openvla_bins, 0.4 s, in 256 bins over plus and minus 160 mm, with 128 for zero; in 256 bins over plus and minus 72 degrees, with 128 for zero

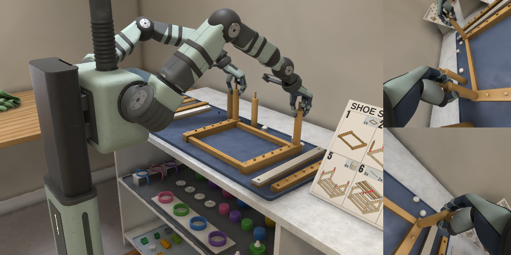R 373 -49 1368, 2 93 38, 89 -19 42, 17, tips 11 24 104, 20 54 106, 4 55 105, -8 36 47. L 182 -146 1613, 3 92 38, -95 -10 31, 17, tips 16 -25 104, 20 -56 106, 4 -54 105, -8 -36 47. Base. Camera 634, -2 -93 -38

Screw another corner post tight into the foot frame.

128 127 128 128 126 127 9 129 128 128 128 128 128 128 128 128 128 128 128 128 127 127 128 126 127 8 128 128 128 128 129 128 128 128 128 128 128 128 128 128 128
